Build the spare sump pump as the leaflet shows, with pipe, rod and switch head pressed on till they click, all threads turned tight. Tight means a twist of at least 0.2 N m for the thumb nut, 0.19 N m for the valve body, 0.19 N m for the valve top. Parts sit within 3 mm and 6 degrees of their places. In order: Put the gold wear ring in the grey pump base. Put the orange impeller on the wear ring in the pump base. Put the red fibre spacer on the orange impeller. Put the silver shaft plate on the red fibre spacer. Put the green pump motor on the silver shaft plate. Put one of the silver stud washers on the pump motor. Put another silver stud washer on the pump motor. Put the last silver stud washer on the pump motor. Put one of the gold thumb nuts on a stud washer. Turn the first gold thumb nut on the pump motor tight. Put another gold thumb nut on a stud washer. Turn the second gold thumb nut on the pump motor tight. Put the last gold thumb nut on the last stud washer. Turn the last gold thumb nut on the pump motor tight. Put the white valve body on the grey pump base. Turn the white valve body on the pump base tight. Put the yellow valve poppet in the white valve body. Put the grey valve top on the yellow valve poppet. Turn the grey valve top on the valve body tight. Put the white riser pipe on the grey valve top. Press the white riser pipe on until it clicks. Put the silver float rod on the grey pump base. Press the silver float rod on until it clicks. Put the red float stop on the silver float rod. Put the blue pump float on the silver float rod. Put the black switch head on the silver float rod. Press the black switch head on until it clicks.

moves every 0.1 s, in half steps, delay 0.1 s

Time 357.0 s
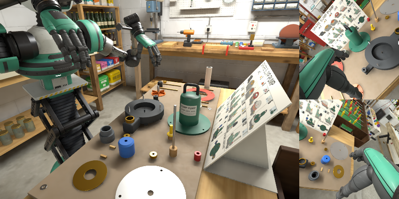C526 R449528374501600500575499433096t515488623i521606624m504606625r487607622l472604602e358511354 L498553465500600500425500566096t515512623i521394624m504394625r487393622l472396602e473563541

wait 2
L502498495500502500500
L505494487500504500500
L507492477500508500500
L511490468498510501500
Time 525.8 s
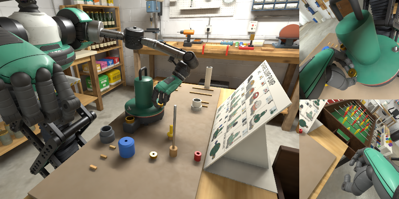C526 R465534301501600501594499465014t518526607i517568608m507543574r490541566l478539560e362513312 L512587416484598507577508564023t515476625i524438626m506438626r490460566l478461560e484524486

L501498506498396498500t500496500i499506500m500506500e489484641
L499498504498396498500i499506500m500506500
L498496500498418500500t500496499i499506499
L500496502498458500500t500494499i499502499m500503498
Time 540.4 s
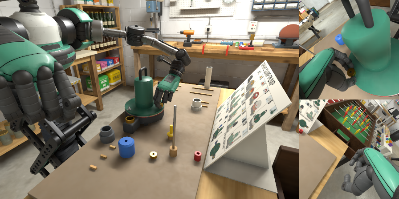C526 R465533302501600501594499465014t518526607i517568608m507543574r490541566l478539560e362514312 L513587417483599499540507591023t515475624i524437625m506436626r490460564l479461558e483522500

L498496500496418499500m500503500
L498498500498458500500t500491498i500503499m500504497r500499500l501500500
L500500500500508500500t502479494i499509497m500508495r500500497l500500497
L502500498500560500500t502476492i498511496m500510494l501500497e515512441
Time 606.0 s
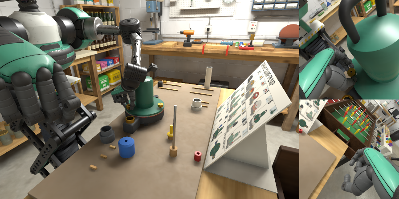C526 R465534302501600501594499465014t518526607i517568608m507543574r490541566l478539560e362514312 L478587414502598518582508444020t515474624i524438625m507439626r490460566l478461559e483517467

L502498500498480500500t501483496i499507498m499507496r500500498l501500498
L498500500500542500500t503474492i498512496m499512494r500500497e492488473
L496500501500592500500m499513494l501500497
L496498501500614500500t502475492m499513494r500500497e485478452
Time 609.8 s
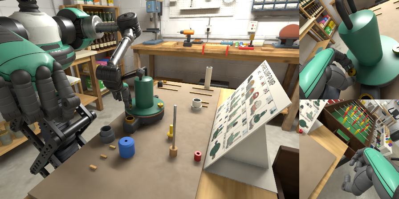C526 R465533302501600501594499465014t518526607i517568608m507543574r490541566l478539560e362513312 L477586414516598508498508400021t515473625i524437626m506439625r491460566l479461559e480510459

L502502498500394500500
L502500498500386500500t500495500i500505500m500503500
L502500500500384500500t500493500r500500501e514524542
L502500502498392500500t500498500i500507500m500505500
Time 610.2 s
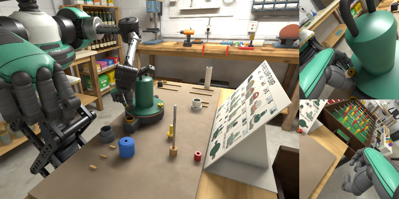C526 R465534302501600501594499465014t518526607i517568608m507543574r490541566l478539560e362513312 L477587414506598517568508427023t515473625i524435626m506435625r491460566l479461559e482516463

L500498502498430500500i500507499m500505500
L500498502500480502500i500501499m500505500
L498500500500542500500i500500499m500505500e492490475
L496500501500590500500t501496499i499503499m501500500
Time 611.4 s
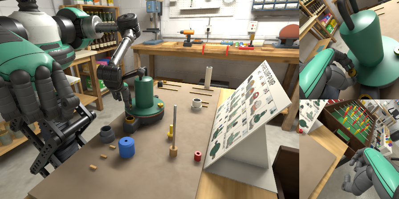C526 R465534302501600501594499465014t518526607i517568608m507543574r490541566l478539560e362513312 L477587414512598513532508406023t515476625i524436626m506439626r490460567l479461559e480514460

L502498500498384500500t500491500i500506500
L502498502498392500500t500491499m500503499e518516554
L502498502500430500500t501491498i499503499m500504498r500500499
L500498500500480500500t504480494i498507497m500508496r500500497l500500498
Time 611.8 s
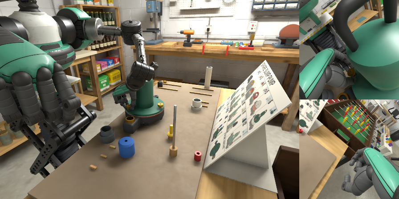C526 R465534302501600501594499465014t518526607i517568608m507543574r490541566l478539560e362513312 L478587414499598517590509457018t513473625i524439626m506440626r490460567l479461559e483517468

L498500500500542500500t506471489i498512495m499514493
L496500503500592500500t506469487i498514494m499515492r500500497l501500497e487486453
L494498503500612500500t505470488r500500497
L497498505502616500500t502477492i498510496m500510495r500500498e487468468
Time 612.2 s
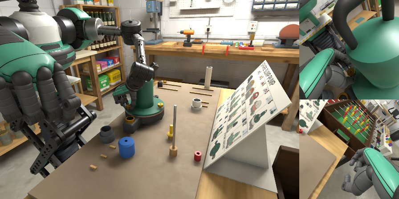C526 R465534302501600501594499465014t518526607i517568608m507543574r490541566l478539560e362514312 L478587414506599516566508425014t516470625i525440625m506442625r490460563l479460557e481515461

L497496505502618500500t500492498i499504499m500503499r500500501l500500501
L499496504502602500500t498501500i499500500m500499500
L500498502500520500500t498501500i500499500m500498500
L502498498500432500500t498501500i500498500m500498500l500500501e500516502
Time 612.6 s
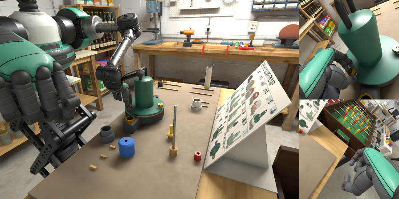C526 R465533302501600501594499465014t518526607i517568608m507543574r490541566l478539560e362513312 L477587414516598508498509400018t517472625i524438626m506441625r491460563l479460557e480511459

L502500498500392500500t499501500i500498500m500497500
L502500498500384500500t500496499i499504500m501503500r499500502l500500502e510528525
L502500500498384500500i499506500m501505500
L502498500498392500500m500502500e517518556
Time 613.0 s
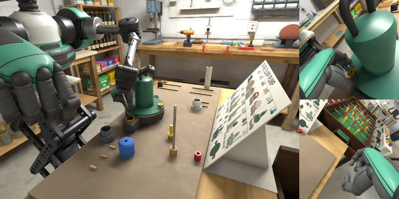C526 R465534302501600501594499465014t518526607i517568608m507543574r490541566l478539560e362514312 L477587414506598517568508427019t514473625i524438626m506439626r490460565l479461559e482517464

L502498500500428502500t502492498i499503498m499503498
L500500500500478502500t504480495i498507497m499507496r500499498l500500498
L498500500500540500500t505471490i498511495m499513493r500500497
L496498501500590498500t505469488i498513495m500513493l501500497e487482453
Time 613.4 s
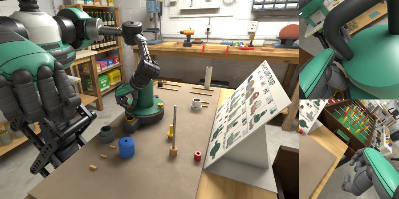C526 R465534302501600501594499465014t518526607i517568608m507543574r490541566l478539560e362513312 L478587414499598517589509456016t514471624i524440625m506440625r490460565l478460558e482518466

L494498503500612500500t504470489m500513494r500500497
L494498503502618500500t502471489i497514495r500500497l501499498e487468466
L497498505502618500500l501499498
L499498504502610500500r500499497l500500498
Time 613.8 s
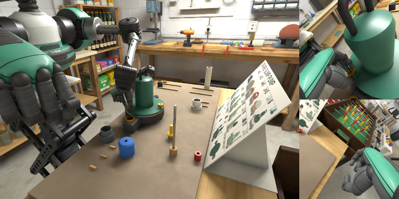C526 R465534302501600501594499465014t518526607i517568608m507543574r490541566l478539560e362513312 L478587414513598512529508404015t516470624i524440625m506440625r490460561l479460555e480512459

L498498502502568500500l500500498e500476502
L498498502502524500500
Lt501472489r500499497l500499498
L500498500500500500500
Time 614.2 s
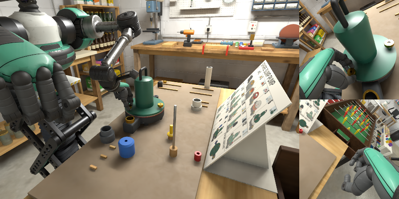C526 R465534302501600501594499465014t518526607i517568608m507543574r490541566l478539560e362513312 L478587414517598507488509401015t516470624i524440626m506441625r490459559l478460553e480509459

Lt500478493i498511496m499510496r500499499
Lt500493498i499504499m500504499r500500501l500500501
Lt500501500i500499500m500499500
Lt500501500r500501501
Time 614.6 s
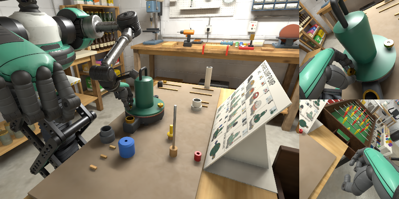C526 R465534302501600501594499465014t518526607i517568608m507543574r490541566l478539560e362513312 L478587414517598506488509401016t516471625i524439626m506440626r490459558l478459552e480509459

Lt500501500i500498500m500498500
Lt500502500i500498500m500498500l500501500
Lt500504500i500494500m500494500r500500502l500501501
Li499495499m500494499r500500503l500500502
Lt499500500i499497500r500500504l500500503
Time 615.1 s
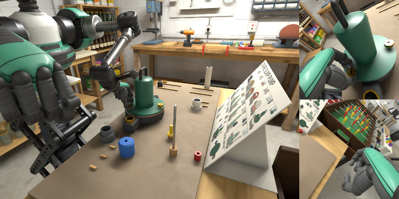C526 R465534302501600501594499465014t518526607i517568608m507543574r490541566l478539560e362513312 L478587414517598506488509401025t516475625i524434626m506435625r490459559l478460554e480509459

Lm500499500r500500504l501500503
L498500500500492500500r500499503
L500500500500452500500r500500502l500500502
L502500498498410500500r500500502l500500502e502528502
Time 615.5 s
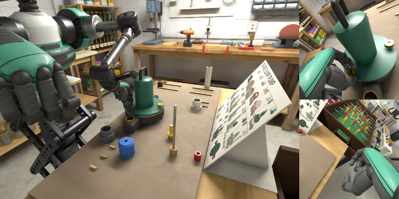C526 R465534302501600501594499465014t518526607i517568608m507543574r490541566l478539560e362513312 L477587414516598508494509401027t515474625i523432626m506433625r490459564l478460557e480511459

L502500498498390500500
L502500498500386500500t500496500i500504500m500503500r500501502l501501502e508528527
L502500500500386502500t500494500i500507500m500505500
L502498502498394500500t500494500m500505500e516516554
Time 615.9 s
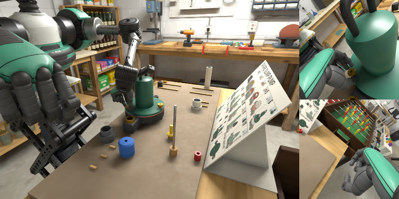C526 R465534302501600501594499465014t518526607i517568608m507543574r490541566l478539560e362513312 L477587414506598517569508428023t515473625i523434626m506434625r490460566l479460559e482517464

L503500504498432500500t500499499i500507499m500505500
L501500504500480500500i500507499m500505500
L496500503500542500500i500502499m500505500
L496500503500592500500i500502500m500501500e487484451
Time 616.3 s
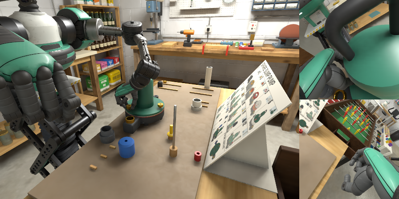C526 R465534302501600501594499465014t518526607i517568608m507543574r490541566l478539560e362513312 L478587414499598518590508456018t513474624i524441626m506440626r490460566l479461560e482518467

L498500500500612500500t502486497i499506498m500503498r500499499l500500499
L498500502500616500500t501485497m500504498r500500498l500500498e489470465
L498498502502616500500t500496500i499503499m500502500r500500499l500500499
L498498502502600500500t499503500i500500499m500500501r500501501l500500501
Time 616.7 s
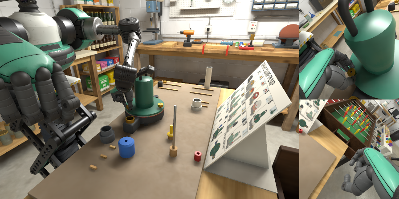C526 R465534302501600501594499465014t518526607i517568608m507543574r490541566l478539560e362514312 L477587414512599512528508404016t515472624i524439626m506441625r490460565l479461558e480512459

L498500500500520500500t499504500i500499500m500499500e497490496
L500500498500434500500t499504500i500499500m500498500r500500501
L501500496500392500500t500504500i499498500m500497500
L504502497500384500500t501494500i499505500m500504500r500499500e510532525
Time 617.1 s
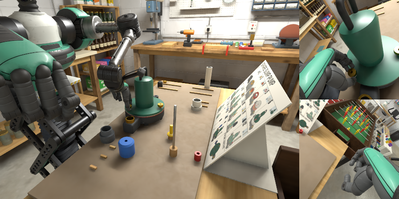C526 R465533302501600501594499465014t518526607i517568608m507543574r490541566l478539560e362513312 L477587414512598513532508406022t514476625i524438626m506439626r490461566l479461560e480514460

L504500499498384500500t501492499i499507499m500506499
L502498502498392500500t500492500i500503499m500502499e518516552
L502498502500432500500t501494499i499506498m500504498
L500498500500480500500t503483495i498510497m500508496r500500498l500500498
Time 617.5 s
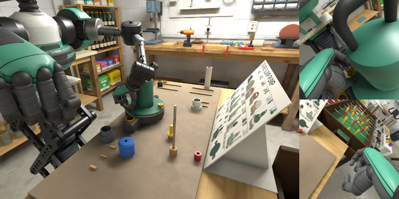C526 R465533302501600501594499465014t518526607i517568608m507543574r490541566l478539560e362513312 L478587414499598518590508457018t513473625i524440626m506440626r490460566l479461560e483518468

L498500500498542500500t506473490i497515495m499514493r500500497l501500497
L496500503500590500500e487486453
L496498503502612500500t504479493i498512495m499510495r500500497l501499497
L498498502502616500500t502483495i498510497m500507497l500500498e487470466
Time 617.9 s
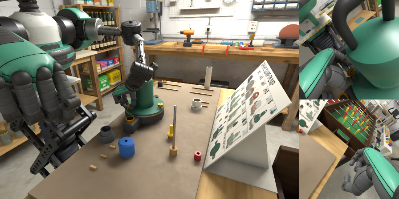C526 R465534302501600501594499465014t518526607i517568608m507543574r490541566l478539560e362514312 L477587414506598516566508425015t516472624i524440626m505443625r490460563l479461557e481516461

L499498504500616500500t499494499i499504499m500502499r500500501l500500501
L499498504500600500500t498501500i499500500m500499500
L500498500500518500500t498502500i500499500m500498500e499492496
L501498496500432500500t498502500i500498500m500497500
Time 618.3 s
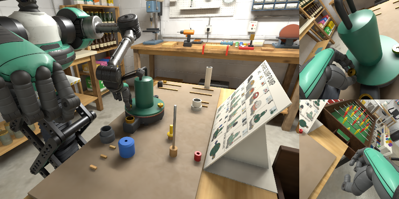C526 R465533302501600501594499465014t518526607i517568608m507543574r490541566l478539560e362513312 L477587415516598508498508400018t517474625i524439627m505442625r491460564l479461557e480511459

L501500496500392500500t499502500i500498500m500497500
L502500498500386502500t500494500i500504499m501500500r500500502l500500502e508528525
L502500500498386502500t500492500m501500500
L502498500498392500500i500504499e516516552
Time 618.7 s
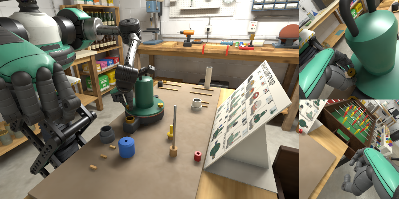C526 R466534302501600501594499465014t518526607i517568608m507543574r490541566l478539560e362513312 L478587414505598517568509428019t515473625i524439626m506439625r491460565l479461559e482517464

L500500502500430500500t501493498i499506498m500503499
L498500502500482500500t503482494i498510496m500508496r499499498l500500498
L496500501500544500500t505472489i497514495m499513494r500500497
L496500501500592500500t506469488i497514495m499513494l501500497e487484451
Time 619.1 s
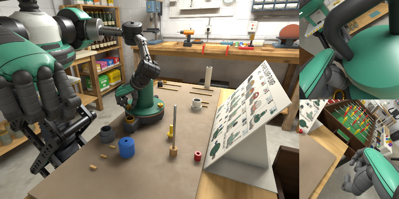C526 R466534302501600501594499465014t518526607i517568608m507543574r490541566l478539560e362513312 L478587414499598517590508456016t513471625i524441625m506440625r490459565l479460558e482518467

L494498503500614500500i497515495r500500497
L495498505500618500500t503478492i497512496m500509496e489472467
L497498505502620500500t500492498i499504499m500503499r499500500l500500501
L499498504502604500500t498501500i499500500m500499500r500500502e494464489
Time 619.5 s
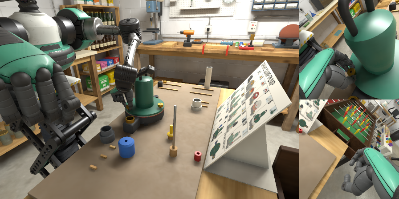C526 R465534302501600501594499465014t518526607i517568608m507543574r490541566l478539560e362513312 L477587414512599512530508405014t517471624i525440626m506441624r490460562l479460556e480513460

L500498500502522500500t498501500i500499500m500498500
L500500498500434500500t498501500i500498500m500497500l500500501
L502500498500394500500t499502500i500498499m500497500e506536511
L504500497500386500500t500497500i499504499m501501501r500500502l500500502
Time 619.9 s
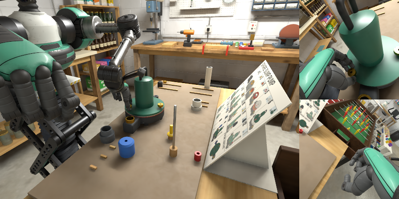C526 R465534302501600501594499465014t518526607i517568608m507543574r490541566l478539560e362513312 L477587414512598513533508406020t514474625i525438626m506439624r490460564l479461558e481515460

L502500500498386500500i499503500m501503501e514522540
L502498502498394500500i499501500
L502498502498432502500t501492498i499504499m500502499
L500500500500480502500t503481494i498509496m499506496r500500498l500500498
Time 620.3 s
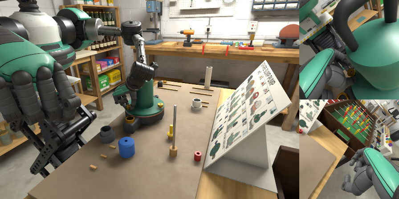C526 R465533302501600501594499465014t518526607i517568608m507543574r490541566l478539560e362513312 L478587414499598517590508457019t513473625i524439626m507440626r490460566l479461559e483519469

L498500500500542500500t505471490i498513495m499510494r500500497e494490473
L496500503500592500500t506469488i497514494m499512494l501500497
L494498503500614500500t505470489i497515495r500500497e485476454
L494498503500618500500i497515494m500510495r500500497l501499498
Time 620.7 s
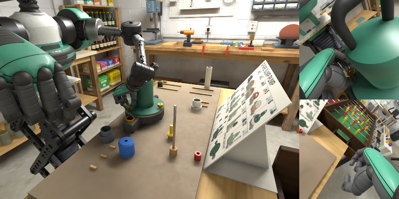C526 R465534302501600501594499465014t518526607i517568608m507543574r490541566l478539560e362513312 L478587414505599516567508426015t515471624i524440625m506441624r490460563l479461557e481516462

L497498505502620498500m500509496l500500498e493466481
L499498504502612498500t501471489i497517494r500500497l500500498
L498498502502570500500
L498498502502526500500i497516494r500499497l500499498
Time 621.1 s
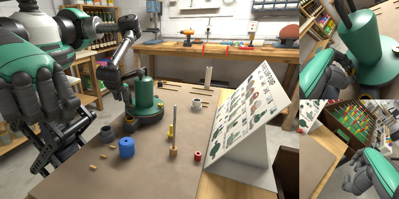C526 R465534302501600501594499465014t518526607i517568608m507543574r490541566l478539560e362514312 L477587414517598506492508401015t517470625i524439626m506441624r490460560l479460554e481510460

L500498502
Lt500474490i498516494m500508496l500499498
Lt500479493i498512496m500507497
Lt500493498i499504499m500502499l500501500
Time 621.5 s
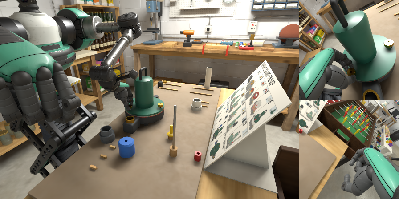C526 R465534302501600501594499465014t518526607i517568608m507543574r490541566l478539560e362514312 L478587414517598506487508401015t516470625i524439626m506441624r491459557l478459552e480510460

Lt501500500i499499500m500499500r500500501l500501501
Lt501501500i499498500l500500501
Lt500501500i500498500m500498500
Lt500501500i500498500m500498500
Lt500504500i500494500m500494500r500501501l500500501
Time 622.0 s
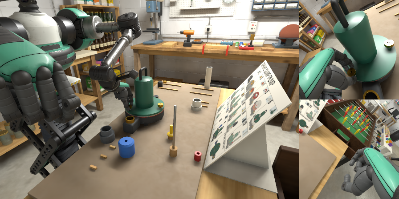C526 R465534302501600501594499465014t518526607i517568608m507543574r490541566l478539560e362514312 L478587414517598506488509401021t516473625i524436626m506439624r491459558l478459553e480510460

Lt499503499i500496499r500502503l500500502
Lt499501499r500502503
Lt499498500m500498501r499499504
L500500500500492500500r499499504l500500502
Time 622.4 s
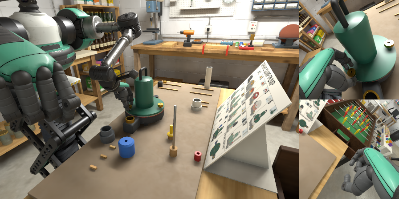C526 R465534302501600501594499465014t518526607i517568608m507543574r490541566l478539560e362514312 L478587414517598506488509401027t515475624i524432625m506434625r490461562l478459555e480510460

L500500498500452500500e497512494
L500500498498410500500r500500502
L502498498498390500500r500500502l500500502e504530512
L502500500500386502500t500496500i500502500m501503500l501502503
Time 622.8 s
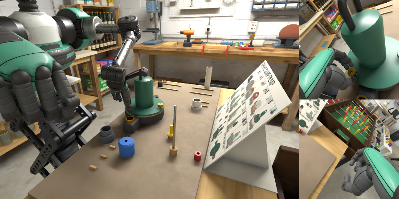C526 R465534302501600501594499465014t518526607i517568608m507543574r490541566l478539560e362513312 L477587414511598514542508410027t515474625i524432625m506433625r490460565l478459557e481515460

L504500499498386502500t500498500i500504500m501505500e514524540
L504500499498392500500m500505500
L502498502500430500500i500504500m500506500
L501500504500480500500i500504500m500505500
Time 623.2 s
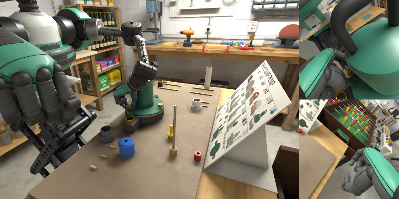C526 R466534302501600501594499465014t518526607i517568608m507543574r490541566l478539560e362513312 L478587414498598518591509460021t514474625i524436625m506438626r490460566l479461559e483519469

L496500503498542500500i500504500m500503499e494490475
L496500501500592500500i500504500m500500499
L496498499500612500500t500498499i500505500e485476452
L496500503502616500500t500496499i500495500m500495500
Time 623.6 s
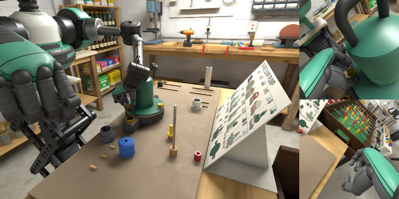C526 R465534302501600501594499465014t518526607i517568608m507543574r490541566l478539560e362513312 L477587414507599515558508419020t515474625i524439626m506440625r490460566l479461559e481516462

L501498504502618498500t500499499i499492499m500493500e493466481
L500498502500602500500t499499499i499491499m500494500
L498498500500522500500i500496500
L500500500500434500500t499500500e500518500
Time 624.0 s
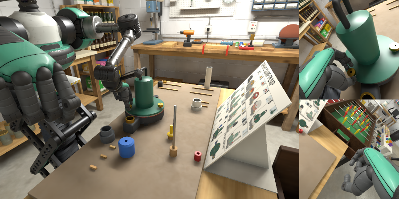C526 R465533302501600501594499465014t518526607i517568608m507543574r490541566l478539560e362513312 L477587414515598508504508400026t515473624i523431625m507433625r490460566l479461559e480512460

L502502498500392500500
L504500497500386500500t501500500i500502500m500502500e508528525
L504500501500386500500t501500500i500505500m500505500e513506534
L502498502500392500500i500505500e515496546
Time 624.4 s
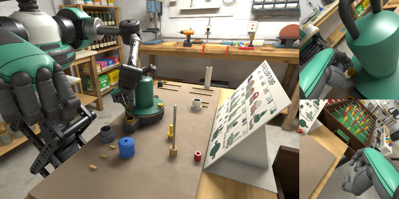C526 R466534302501600501594499465014t518526607i517568608m507543574r490541566l478539560e362513312 L477587414504598517575508435025t515474624i524434625m506434625r490460566l479461559e482516464

L502498500498428500500i500505500m500505500
L500498500498478502500i500505500m500505500
L498500500500542500500i500505500m500505500
L498500500500592500500i500505500m500505500e485482454
